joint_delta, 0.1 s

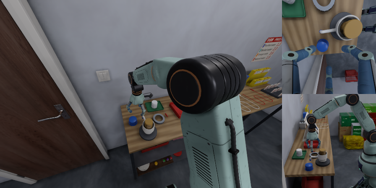R joints -8 18 94 -1 60 -135, 484 67 185, 0 0 -100, -80 60 0, 75, tips 0 -46 146, 39 23 146, -39 22 146. Torso joints 265. Base. Camera 55 183 677, 75 -25 -62, -31 -95 0

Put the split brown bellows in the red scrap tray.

R528441582503480470501t500500500i500500500m500500500 B500500500
